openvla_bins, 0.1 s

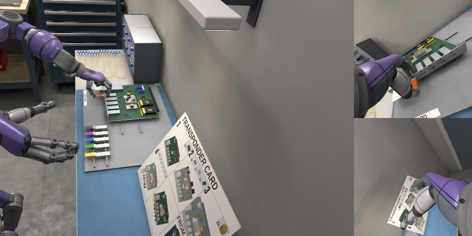R -242 16 588, 68 -13 72, 54 76 -37, 96, tips 15 -12 123, 21 106 124, 4 106 125, -13 107 122. L -361 -112 1325, 5 76 65, -95 23 -20, 47, tips 14 -20 124, 24 -81 125, 6 -82 125, -10 -40 66. Base. Camera 815, 11 -78 -61

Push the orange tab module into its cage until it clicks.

128 128 128 128 128 128 255 128 128 128 128 128 128 128 128 128 128 128 128 128 128 128 128 128 128 89 128 130 128 128 128 128 128 128 128 128 128 128 128 128 128
